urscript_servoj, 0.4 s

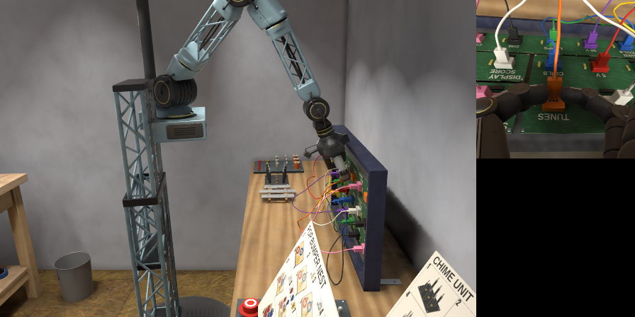R joints 45 42 18 117 -28 3 -87, 663 -289 285, 38 -2 -92, 14 99 4, 12, tips 0 -20 158, 30 120 161, 0 16 159, -30 129 153. Torso joints 811. Base. Camera 186 -1568 753, 7 96 -28, 100 -9 -5
servoj([0.7815, 0.7399, 0.3203, 2.0425, -0.4809, 0.0438, -1.5254])
rq_move(234)
set_thumb([0.000, -0.020, 0.158])
set_index([0.030, 0.120, 0.161])
set_middle([0.000, 0.016, 0.159])
set_ring([-0.030, 0.129, 0.153])
set_torso([0.811])
set_base([0.000, 0.000, 0.0000])

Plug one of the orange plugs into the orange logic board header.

servoj([0.7938, 0.7108, 0.2899, 2.1403, -0.4968, -0.0313, -1.5285])
rq_move(255)
set_thumb([0.000, -0.012, 0.152])
set_index([0.030, 0.124, 0.158])
set_middle([0.000, 0.002, 0.151])
set_ring([-0.030, 0.129, 0.152])
set_base([0.000, 0.000, 0.0001])
